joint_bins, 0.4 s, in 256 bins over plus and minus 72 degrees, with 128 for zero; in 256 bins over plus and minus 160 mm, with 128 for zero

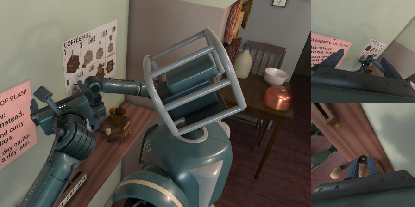R joints 71 44 -65 96 77 -103 -23, 490 -230 157, 1 0 -100, 94 -33 1, 25. L joints 79 58 -21 141 77 -67 -118, 356 124 538, 74 -67 -7, -62 -73 29, 110. Torso joints 452. Base. Camera -56 584 901, 27 -81 -53, -92 -37 10

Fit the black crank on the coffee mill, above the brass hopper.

132 142 131 130 134 125 61 28 128 128 128 128 128 128 128 255 128 128 128 128
